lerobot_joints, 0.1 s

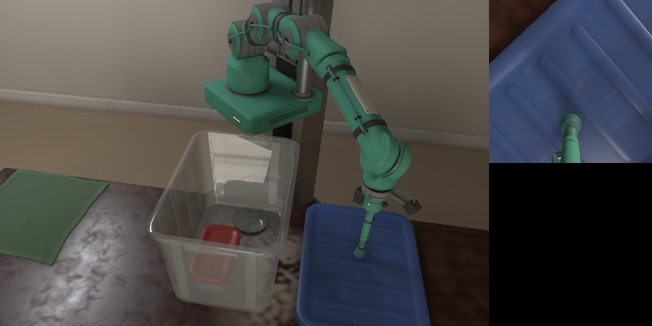R joints -78 57 15 43 -21 76 134, 206 715 20, 0 0 -100, 98 22 0, 0. Torso joints 531. Camera 836 1122 844, -44 -65 -61, -83 56 0
{"j1.pos": -78.4, "j2.pos": 57.2, "j3.pos": 14.7, "j4.pos": 43.4, "j5.pos": -21.5, "j6.pos": 76.3, "j7.pos": 134.2, "grip.pos": 0, "t1.pos": 531.2}

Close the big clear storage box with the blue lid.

{"j1.pos": -78.5, "j2.pos": 55.4, "j3.pos": 13.9, "j4.pos": 44.0, "j5.pos": -22.3, "j6.pos": 78.7, "j7.pos": 133.5, "grip.pos": 0, "t1.pos": 531.2}
